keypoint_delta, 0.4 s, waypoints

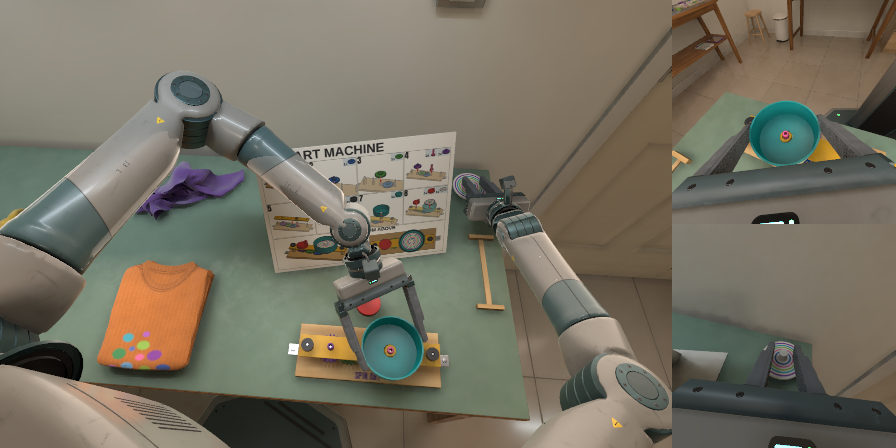R 347 783 584, -3 50 87, 100 0 4, 34. L 98 744 158, 31 64 -70, -91 -1 -41, 119. Base. Camera 832, -1 86 51, 100 2 0

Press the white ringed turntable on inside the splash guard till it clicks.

R501515508505501498496500498 L499503500510499504492499496 B500500500
